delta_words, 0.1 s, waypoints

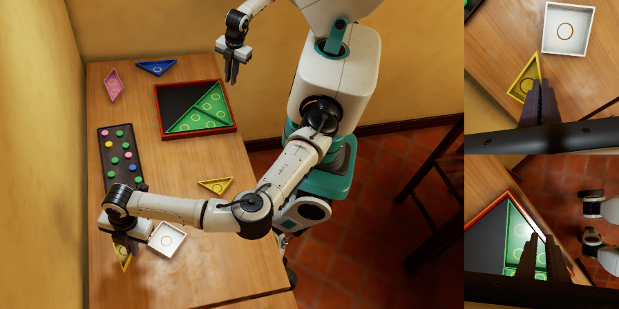R 75 978 1131, 0 100 0, 85 0 -52, 14. L -193 1016 443, 0 100 -1, 96 0 -27, 3. Base. Camera 1096, 6 79 62, 100 -8 0

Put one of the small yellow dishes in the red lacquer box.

R right 0 cw 1 L right 8 up 7 away 76 cw 19 close 3 B500500500
